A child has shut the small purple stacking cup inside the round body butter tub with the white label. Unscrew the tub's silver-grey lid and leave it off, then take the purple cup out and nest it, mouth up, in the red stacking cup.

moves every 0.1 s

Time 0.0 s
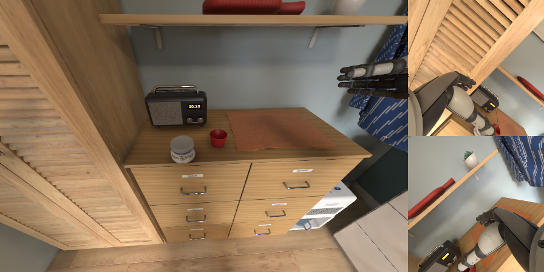C537 R564514321421525556561517578081t513490603i518589604m503590605r489590602l476588586e617571263 L419504287582519554556491418080t513510603i518411604m503411605r489410602l476412586e374564213

hold
Lt500501500i500498500
Lt500507497i500492496m500495498r500498499
Lt500514493i500488493m500490494r500492496l499496497
Lt499517489i500483489m500483488r500488493l499491493
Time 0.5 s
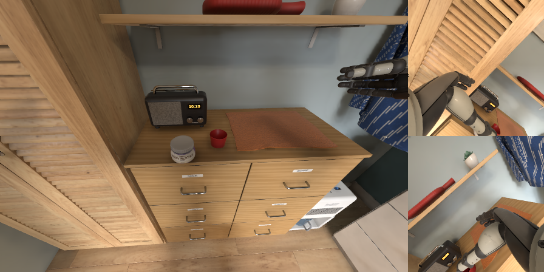C537 R564514321421525556561517578081t513490603i518589604m503590605r489590602l476588586e617571263 L419504287582519554556491418080t513520599i518405601m503404602r489405600l476411585e374564213

Lt500515488i500484488m500487490r500482488l498485486
Lt500508493m500491493r500487490l499487488
Lt501504496m500494495l499491491
Lt500501498i500497496m500496497r500497497
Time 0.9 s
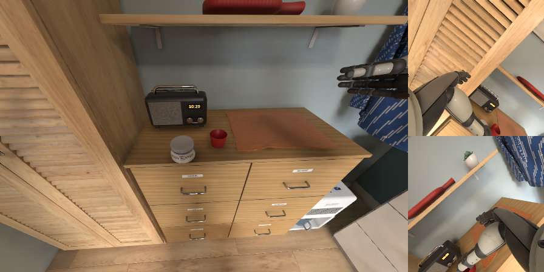C537 R564514321421525556561517578081t513490603i518589604m503590605r489590602l476588586e617571263 L419504287582519554556492418080t513531590i518391591m503390591r489390589l475398573e374564213

Lt500500499i500501500m500499500r500501500
R489497499497497498500 L503507504501504499500t500497503i500505504m500504504r500505504l501505505
R471492497493492495500 L509518510501510498500t500493506i500509507m500508507l501505505
R463490497491490493500 L511523513501512497500t500491508i500505504m500505504r500505504l501505505
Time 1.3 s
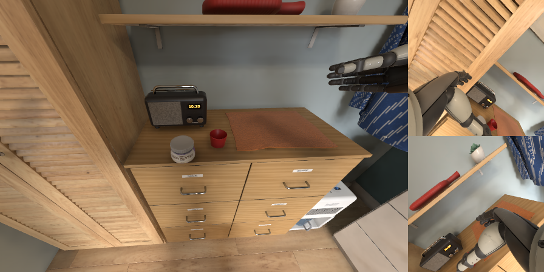C537 R555512320419532548555519581081t513490603i518589604m503590605r489590602l476588586e620562264 L422509290587517546548491413080t513527593i518397595m503395596r489394592l476403579e376567213

R465492497492490493500e512448508 L510521512502511497500t500497503i500505504m500506504r500505504l500501501
R468494497492491494500e500463521 L510519511502511497500i500503502r500505504
R464496500492492494500e482477545 L513522513501511498500t500500499i500503502
R456496501492491493500e471477556 L516525516501512498500t500497501r500502501
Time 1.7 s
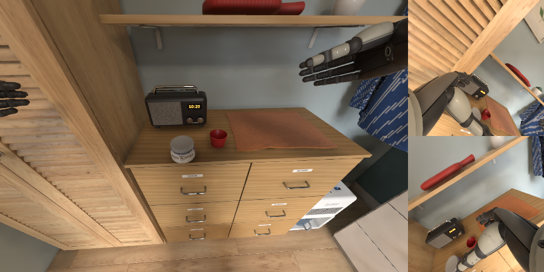C537 R540511319417545533547524585081t513490603i518589604m503590605r489590602l476588586e620545274 L427518295594513531532492406080t513524596i518401598m503400599r489400596l476403579e379574212

R450498503491491490500e468469552 L520527518502512498500t500497501i500501501
R449500505491492488500e468461543 L524528518503511498500t500490505i500506503m500504502
R449504507492493487500e468459535 L527527517503509499500t500499501i500499500m500499500
R450509511493495487500e467459529 L528527519502507500500i500499499m500499500
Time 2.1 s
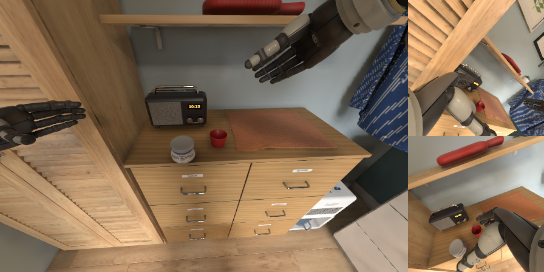C537 R518512320424563517542527587081t513490603i518589604m503590605r489590602l476588586e605529294 L438530303598510516517496401080t513518599i518403599m503401600r489400596l476403579e381577215

R451513514494496486500e464462525 L529526521503505501500m500499500
R453516516494496485500e461466522 L529523521503502502500
R455519518495496484500e459472521 L529522522503500503500
R458523520497496483500e458476518 L528522523504498504500
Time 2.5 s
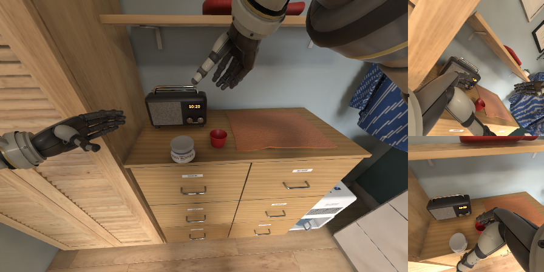C537 R498520327441581507543524587081t513490603i518589604m503590605r489590602l476588586e588514304 L451541313598512513513501401080t513520598i518401598m503400600r489400596l476403579e378574221

R463526522497496483500e458480515 L527522525504495505500e498496526
R467525521498497483500e458487513 L527520525503493506500e510515532
R472526519499497483500e459489511 L528519525503492506500e524533535
R476528519499497482500e462487506 L527519526503491507500e534541535
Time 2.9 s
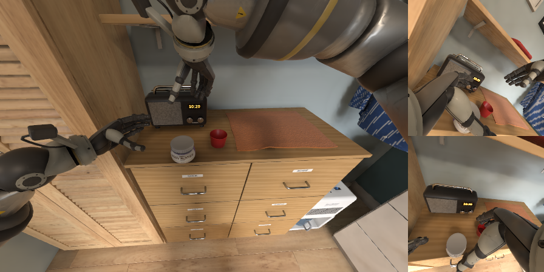C537 R484532335464593502543515589081t513490603i518589604m503590605r489590602l476588586e569507309 L463550324595520524523508403080t513521598i518401598m503401600r489400596l476403579e382579234

R480528518499498482500e463490505 L527520525503489508500
R482528515499498483500e463490503 L525521524503488509500
R485528513499499483500e463490501 L522521521502488509500
R487528512499499482500e463497501 L517520518501489508500
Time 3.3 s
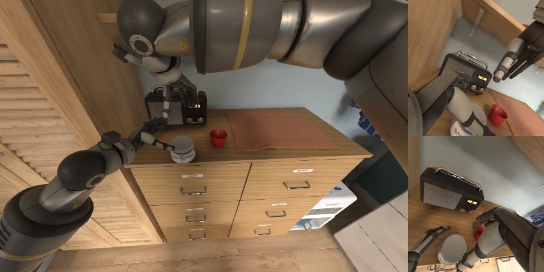C537 R478545342491600500544504590081t513490603i518589604m503590605r489590602l476588586e553502310 L473560335586531540537514408080t513521598i518401598m503401600r489400596l476403579e400596246

R491521508500499486500 L511514512501492506500
R496510503 L505506505501496503500
hold
hold
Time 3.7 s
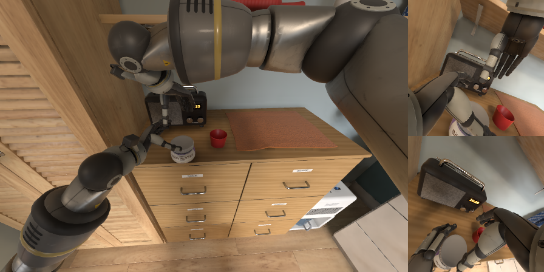C537 R476549344500600500543500590081t513490603i518589604m503590605r489590602l476588586e545503311 L475563337583534545542517411080t513521598i518401598m503401600r489400596l476403579e406600249

hold
hold
L506514507t500498501m500502501r500501501l500502501
L512527513i500499500m500501500r500502501
L510531510t500490504i500503502m500503501
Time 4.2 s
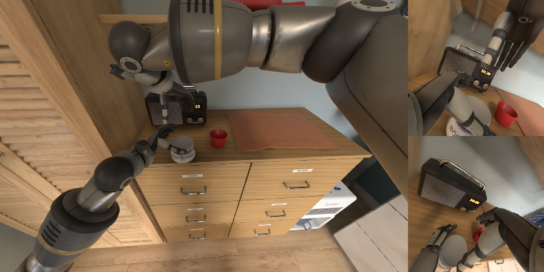C537 R476549344500600500543500590081t513490603i518589604m503590605r489590602l476588586e545503311 L478570341583534545541517411080t513519599i518401598m503402600r489401597l477407582e409602248

R500500500 L504529505t500499500i500502501m500501500e512512486
L501524501t500495502i500503501m500502501e515513484
L501519500t500489503i500506502m500504501e517512485
L500515500t500501500i500499500m500499500e513509488
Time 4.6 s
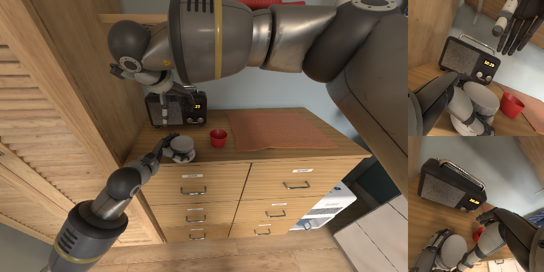C537 R476549343500600500543500590081t513490603i518589604m503590605r489590602l476588586e545503311 L478580341583534545541517411080t513510602i518406600m503405601r489402597l477407582e415607242

L500511500t500496501i500502501m500501500e509506492
L500506500t500509497i500497500m500497500l499497498e505503496
L500502500i500498500
Lm500498500
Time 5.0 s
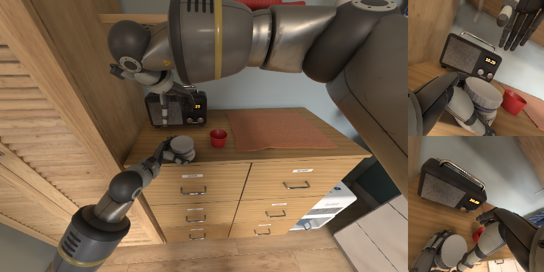C537 R476549343500600500543500590081t513490603i518589604m503590605r489590602l476588586e545503311 L478582341583534545542517411080t513517600i518403600m503402601r489402597l476405580e418609239

Lt500503499
R500501500 Lt500498501i500505502m500503501r500501501l500508506
R500508499 Lt500494503i500509504m500506503r500504503l500510507
R501514499 Lt500491505i500511505m500510504r500507505l500509506
R502517499 Lt500490504i500511503m500511503r500510504l500507504
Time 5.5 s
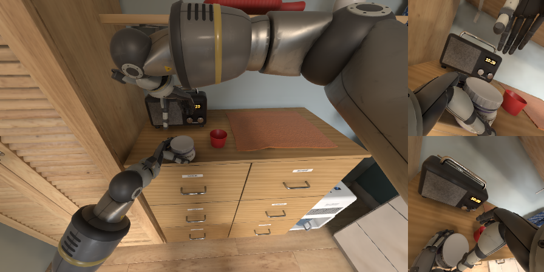C537 R476552343500600500543500590081t513490603i518589604m503590605r489590602l476588586e546505311 L478582341583534545542517411080t513513602i518409603m503408604r490405600l476413586e418609240

R502518498 Lt500491503i500498499m500511502r500511502l501507504
R501518498 Lt500499500m500510500r500511501
R501517499 Lt500501499i500500501m500498500r500506500l500501501
R501517498 Lt500490502i500513505m500502501
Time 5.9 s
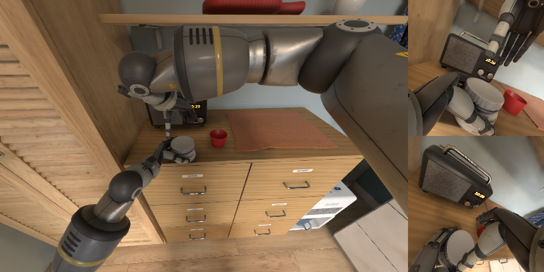C537 R477560342500600500543500590081t513490603i518589604m503590605r489590602l476588586e546508312 L478582341583534545542517411080t513511603i518408603m503416605r490418602l477421590e418609240

R501516498 Lt500473503i500521505m500504501r500500499
R501509499 Lt501463502i499524504m500509501r500501500
Lt501464501i499521503
Lt501463501i499521502m500508500r500502501l500501501
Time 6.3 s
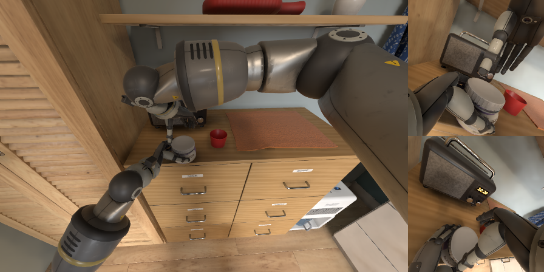C537 R477564342500600500543500590081t513490603i518589604m503590605r489590602l476588586e546511313 L478582341583534545542516411079t513507604i517415605m504416606r490418602l476418589e418608240

Lm500509500r500507501
Lt500465501i501496499m500510500
Li502486496
Li503487496m499511500
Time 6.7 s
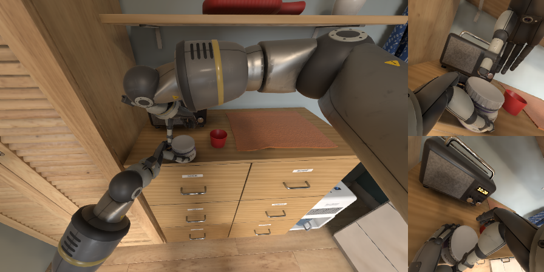C537 R477564342500600500543500590081t513490603i518589604m503590605r489590602l476588586e546511313 L478582341583534545542516411079t514504605i516410603m504413606r489416602l477421590e418609239

R500500500 Lt500470500i505490496m499515500r501510501
Lt499472500i507495497m500517500
Li507495497
Lt498473500i505495497
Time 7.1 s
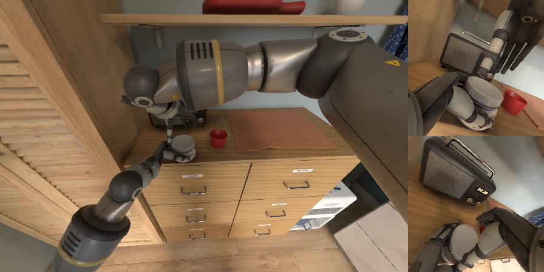C537 R477564342500600500543500590081t513490603i518589604m503590605r489590602l476588586e546511313 L478582341583534545542517411080t514502605i522401600m503412605r488415601l477421590e418609239

Lt497473500i501494496
Li495494496r502511501
Li493494496
Li495494496
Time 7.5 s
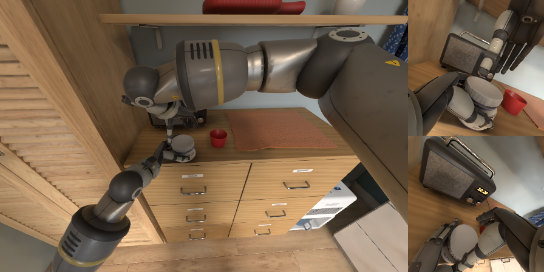C537 R477564342500600500543500590081t513490603i518589604m503590605r489590602l476588586e546511313 L478582341583534545542517411080t514502605i519395596m502412605r488415601l477421590e418609239

Li500495496
Li502495496
R500502500 Li502495496
R501510503 Li501495496
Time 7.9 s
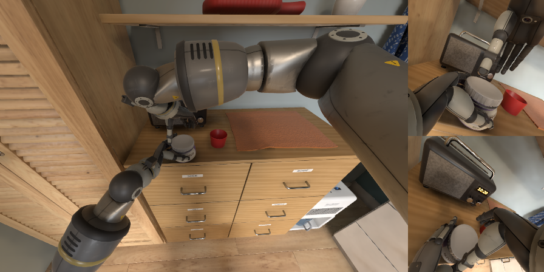C537 R477564342500600500543500590081t513490603i518589604m503590605r489590602l476588586e546511313 L478582341583534545542517411080t514502605i519390592m502412605r488415601l477421590e418609239

R502517505
R502519504
R501516501
R500513499
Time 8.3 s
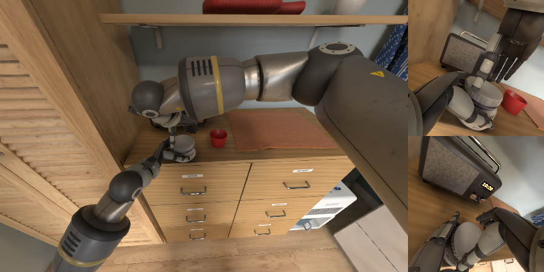C537 R478572343500600500543500590081t513490603i518589604m503590605r489590602l476588586e546515314 L478582341583534545542517411080t514502605i519387589m502412605r488415601l477421590e418609239

R499509500
R500505500
R500502500
hold
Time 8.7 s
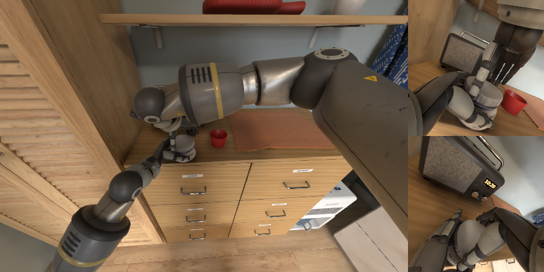C537 R478574343500600500543500590081t513490603i518589604m503590605r489590602l476588586e546516314 L478582341583534545542517411080t514502605i519387589m502412605r488415601l477421590e418609239

hold
Rt500501501i500498501m500498500r500498500l500499501
Rt500505501i500495501m500495500r500495500l500496502
Rt500508501i500492501m500492500r500492500l500494503
Rt500508501m500490500r500490500l500493504
Rt500501500i500495500m500495500r500495500
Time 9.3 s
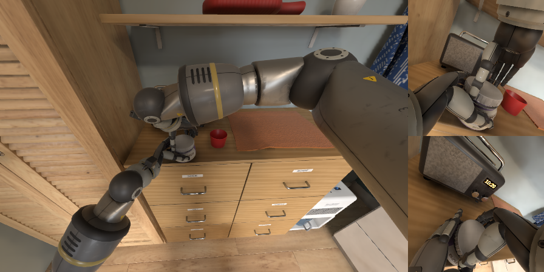C537 R478575343500600500543500590076t513495604i518582605m503583605r490582602l476582589e546516314 L478582341583534545542517411080t514502605i519387589m502412605r488415601l477421590e418609239

Rt500508502i500497501m500499501r500496500
Rt500524502i500490502m500495501
Rt501539499i499483502m500491500
R500500500500499500500t502541497i499480501m500489500r500495500
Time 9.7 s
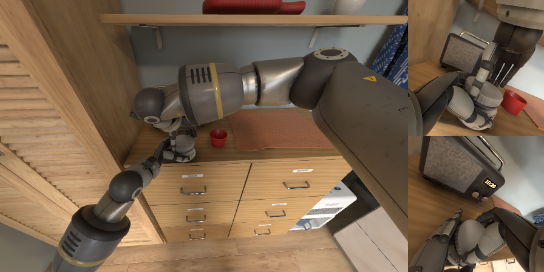C537 R478575343500600500543500590073t513497605i518582606m503583606r489579602l477578591e546516314 L478582341583534545542517411080t514502605i519387589m502411605r488415601l477421590e418609240

R500500500500491500500t502539497r501494500
R500500499500481500500i499479501m500488500
R501500499500474500500t499538497r501494500
R500500499500469500500t494538496
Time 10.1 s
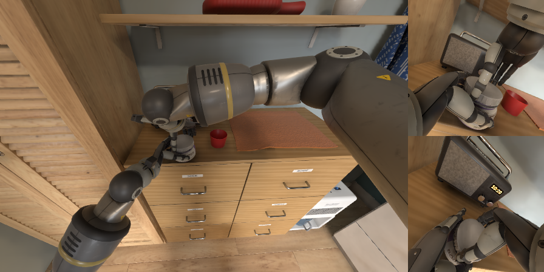C537 R478575343500600500520500598071t521499605i515582605m501582606r489577602l477578591e552516314 L478582341582534545542516411080t515501605i519387589m502411605r488414601l477421590e418609239

R499500498500463500500t489538496i502477501m503490500r501499500
R499500497500458500500t483537496m503490500r501502500
R500501497500458500500t481536495i504475501r502501500
R500501498500460500500t482536495m503488499r502496500
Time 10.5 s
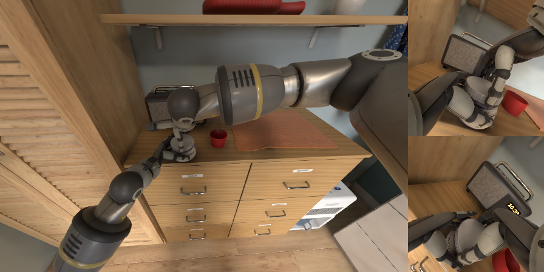C537 R478574342500600500465500594072t513499605i517583605m503584605r489580602l477578591e565517313 L478582341582534546543517411080t514501606i519387589m502411605r488414601l477421590e419609239

R501500500500462500500t493536496i501478501r501492501
R502499500499463500500t501537497i500480501
R502499500500463500500t505538498m499488500
R501499500500465500500
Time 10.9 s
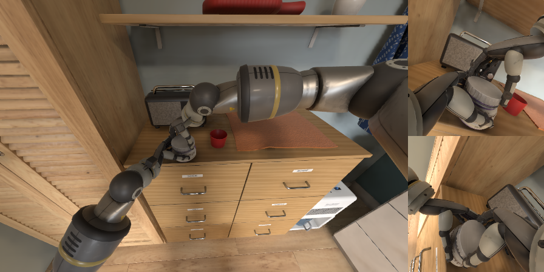C537 R478574342500600500420500560072t507498604i518581606m505583605r490580602l477578591e573520311 L478582341583534545542517411080t514501605i519386589m502411605r488414601l477421590e418609239

R501500500500478500500t505538497r501493500e504504499
R500500500
R500499500500498500500
R500500500
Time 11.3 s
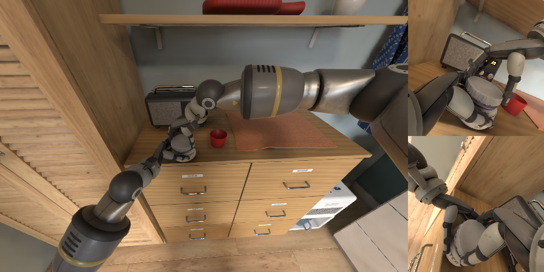C537 R478574342500600500410500544072t511497604i518581606m504583605r490579602l477578591e575521311 L478582341583534545542517411080t514501605i519386589m502411605r488414601l477421590e418609239

hold
Rt501529499i499485501m500491500r500495500l500501500
Rt500510501i500495501m500497500r500498500
R500500499500501500500t500499500i500501500m500501500r500501500
hold
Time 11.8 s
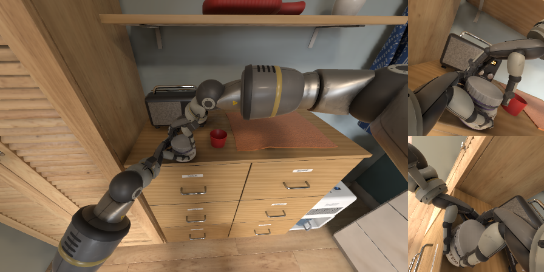C537 R478574342500600500410500544074t511495604i518582606m504583605r489579602l477579590e575521311 L478582341583534545542517411080t514501605i519386588m503411605r488414601l477421590e418609239

R499499500500501500500i500501500m500501500r500501500l500501500
R499499500500501500500t500500501i500502500m500502500r500501500
R500499500500501500500t500499500i500503500m500504500r500503500l500503499
R500500500500502500500t501495499i500506499m500507500r500507500l500506497
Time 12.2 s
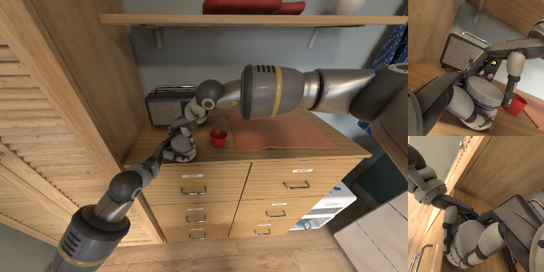C537 R478574342500600500411500546077t511493604i518582606m503584605r489581602l477579590e575521311 L478582341583534545542517411080t513501605i519385588m503411605r488415601l477421590e418609239

R500500500500504500500i500509498m500508500l500507497
R499499500501510500500t501497499i500509497m500508499r500506500l500507497
R499499501501519500500t501499500i500509497m500507499r500504500
R499500502500531500500i499509496m500506498e489496503
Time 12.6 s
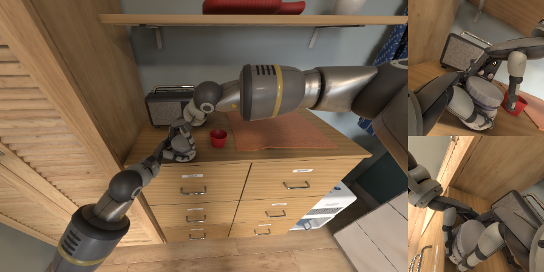C537 R478574341500600500419500559081t512490603i519585606m504589606r489589602l477586587e574519311 L478582342583534545542516410080t513501605i519384587m503411605r488415601l477421590e417608240

R498501503500542500500i498510496m500505499
R498500503500548500500m500501500
R498499503501551500500i499507497m500497501
R499499503501553500500i500501499
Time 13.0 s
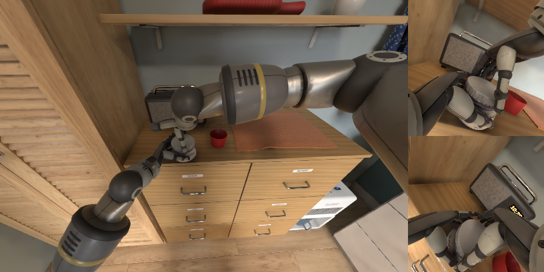C537 R478574342500600499474501597081t512489603i517595602m504593605r489590602l477586587e563517313 L478582341583534545541516410080t513501605i519386589m503411605r488415601l477421590e418609240

R500500503501553500500i500496502m500497500
R500500502501553500500i500495502
R500500501500553500500i500496502
R500500500500538499500
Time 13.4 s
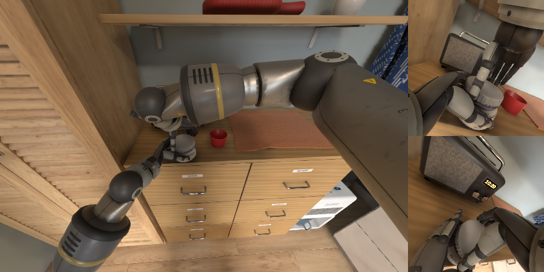C537 R478574344499600500551501586081t512490603i517590604m504590605r489590602l477587587e545518315 L478582341583534545542517411080t513501605i519386589m503411605r488415601l477421590e418609239

R501500500500516499500
R501500500
hold
hold
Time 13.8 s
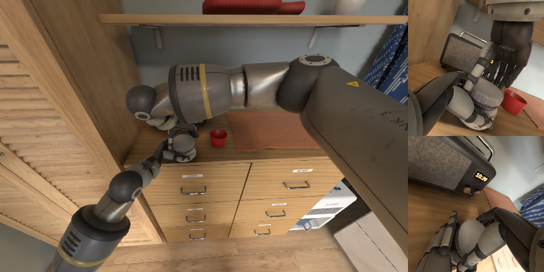C537 R478574343500600500562500578081t512489603i517590604m504590605r489590602l477587586e541518315 L478582341583534545542517411080t513501605i519386589m503411605r488415601l477421590e418609239

hold
Rt500502501i500497501m500497500r500497500l500498501
Rt500506501i500494501m500494500r500494500l500496502
Rt500509501i500491501m500491500r500491500l500496502
Rt500511501m500490500r500490500l500495502
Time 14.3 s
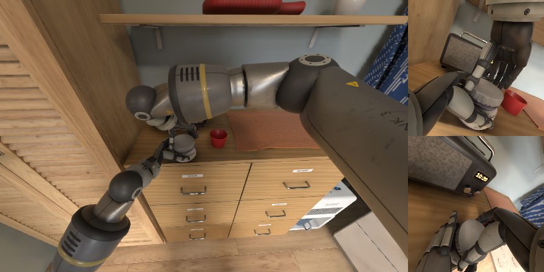C537 R478574343500600500562500578079t512493604i517584605m504585605r489584602l477581589e541518315 L478582341583534545542517411080t513501605i519386589m503411605r488415601l477421590e418609239

Rt500506501i500499500m500499500r500495500l500498501
Rt501514504i500493502m500497501r500498500
Rt501529503i500485502m500492500r500497500
Rt501537500i500479502m500488500r501495500
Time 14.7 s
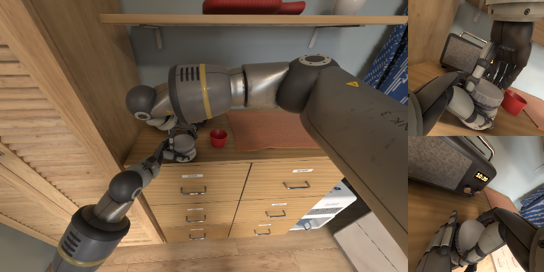C537 R478574343500600500562500578074t513497605i517582605m504584605r489580602l477579590e541518315 L478582341583534545542517411080t514501605i519386589m503411605r488415601l477421590e418608239

R500500500500494500500t501535500r501494500
R500500499500476500500t501536499i499478500m500487500l500499500
R500500499500460500500r501494500
R500500498500454500500
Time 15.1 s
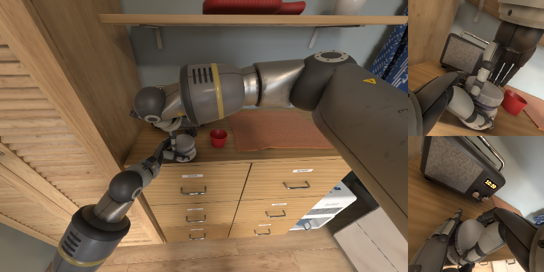C537 R478574343500600499534501594073t514497605i517582605m503583605r489578602l477578590e549517315 L478582341583534545542516411080t514501605i519386589m502411605r488414601l477421590e418609240

R500500498501453500500t499536499
R500500498500452500500
R500500498500452500500
R500501498500453500500e533504493
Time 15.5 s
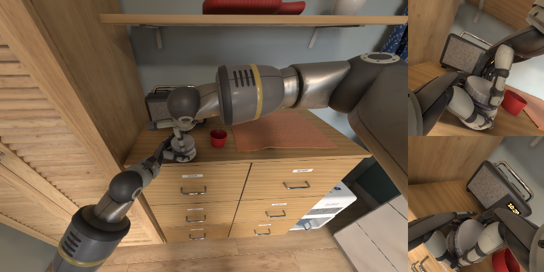C537 R478574342500600500463500593072t514497605i517581605m503583605r489578602l477578590e565518313 L478582341583534545542517411080t514501605i519386589m503411605r488414601l477421590e418609239

R501500498500454500500
R501500499500457500500e519503495
R501501500500461501500t498536499i501479501r501494500
R500500500501473501500
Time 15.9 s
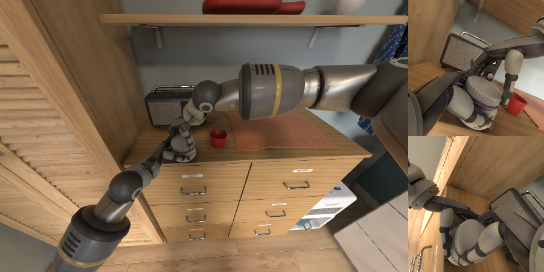C537 R478574342500600499415501553072t514497605i517581605m503583605r489578602l477578590e574519311 L478582341583534545542517411080t513501605i519386589m503411605r488414601l477421590e418609239

R499500500501488501500
R499500499
hold
Rt498533500i500482501m501490500
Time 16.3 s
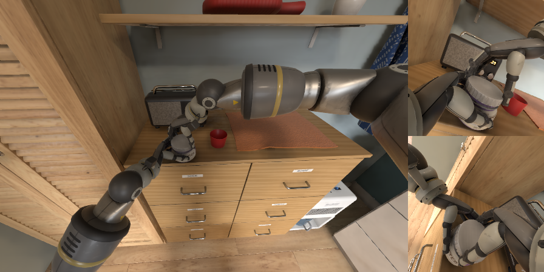C537 R478574342499600500410500544073t513496605i517581605m504582605r489578602l477578590e575521311 L478582341583534545542517411080t513501605i519386589m503411605r488414601l477421590e418609239

Rt499515502i500492501m500495500r500498500
R500500500500501499500t501500500i500501500m499500500r500501500
Rt501500500m500501500l500501500e498495500
R500500500500501500500t501500500i500501500m500501500r500501500
Ri500501500m500501500r500501500l500502500
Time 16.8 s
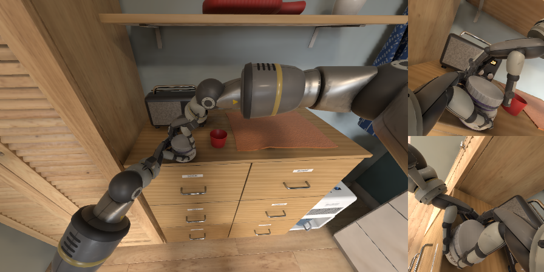C537 R478574342500600500411500545076t513494605i517582605m503583605r489579602l477579590e574519311 L478582341583534545542517411080t513501605i519386588m503411605r489415601l477421590e418609239

R500500500500501500500t500499500i500503500m500503500r500502500l500502499
R499499500500502500500t500498500i500505500m500507500r500506500l500504498
R499499500500503500500t500497499i500507499m500508500r500508500l500505497
R499500500501508500500t500497499i501509497m500508499l500506497
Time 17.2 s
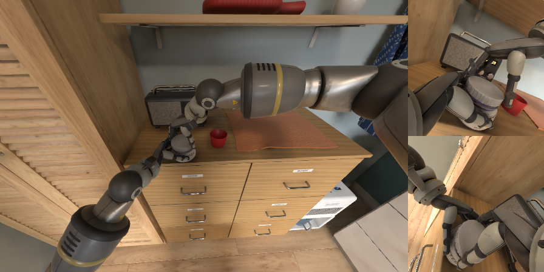C537 R478574342500600499412500547080t513492604i517584606m503586606r489585602l477581589e574519311 L478582341583534545542516411080t513501605i519384587m503412605r489415601l477421590e418608239

R499500501501516500500i501509496m500508499r501505500l499506497
R499500502500528500500i500510496e492496502
R499500503500539500500i499510496m500506499r500502500l499505497
R498500503500546500500i499508497m500503499
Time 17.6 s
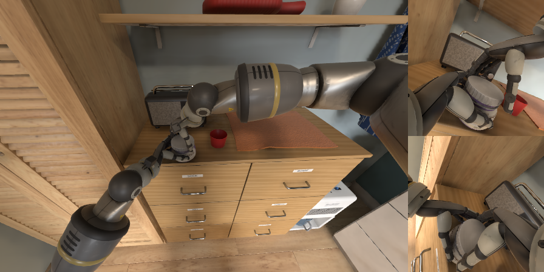C537 R478574342500600499436501577081t513490603i518588604m504593605r490590602l477586587e571517311 L478582341583534545541516410080t513501605i519385588m503411605r489415601l477421590e417608240

R498500503501550500500i499505498m500498500
R499500502501553500500i499500500m500496500
R500499503501554500500i500498502
R500499503501553500500i500497502m500498500
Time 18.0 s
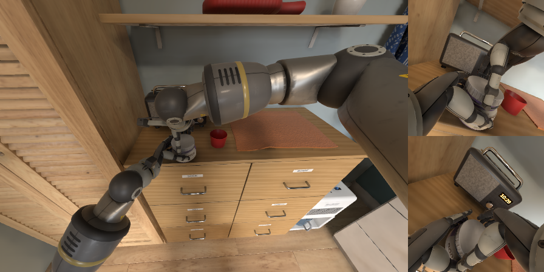C537 R478574343499600499508501600081t513490603i517592603m504591605r489590602l477586587e555515314 L478582341583534545542516411080t513501605i519386589m503411605r489415601l477421590e418609239

R500500502501553499500
R501500501501543499500i500498501
R500499500500522499500
hold
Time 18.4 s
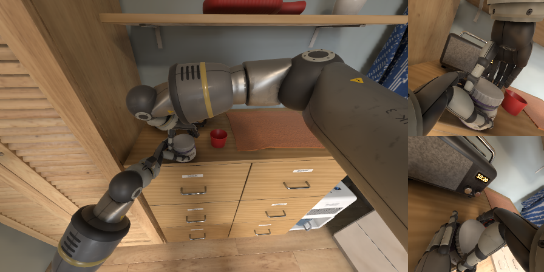C537 R478574343500600500562500579081t513490603i517590604m504590605r489590602l477586587e541517314 L478582341583534545542516411080t513501605i519386589m503411605r489415601l477421590e418609239

R501500500500501500500
hold
R500500500
Rt500507501i500497501m500496500r500496500l500496502
